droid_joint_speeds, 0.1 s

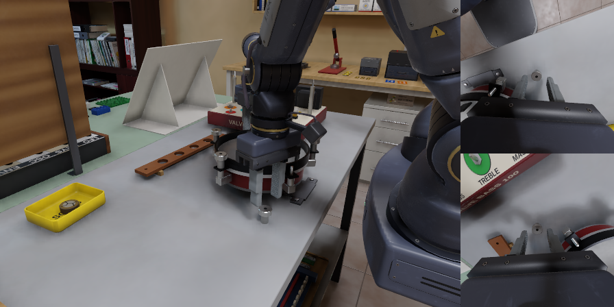R joints -4 46 7 90 -32 53 -37, 516 -139 62, -1 0 -100, -92 38 0, 40. L joints 1 26 13 129 -44 38 26, 337 165 62, -1 1 -100, 39 92 0, 40. Torso joints 498. Base. Camera 142 644 369, 45 -79 -40, -87 -50 1

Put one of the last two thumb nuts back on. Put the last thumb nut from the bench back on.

[0.03, 0.04, 0.02, -0.02, -0.04, -0.01, -0.13, 0.63, -0.05, 0.05, -0.07, 0.01, -0.02, -0.05, 0.25, 0.64, 0.000, 0.000, 0.000, 0.00]
